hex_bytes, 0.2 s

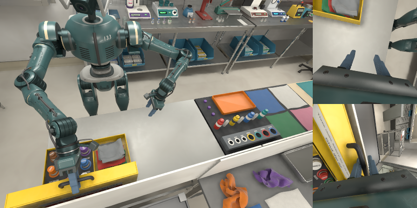R -194 634 123, 23 67 -71, 20 -74 -64, 19. L 55 763 566, -33 94 -7, -25 -1 97, 56. Base. Camera 961, 10 77 63, 99 -13 0

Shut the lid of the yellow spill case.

8007F77CF8018027F7D1D8008008008008008007EB800800800
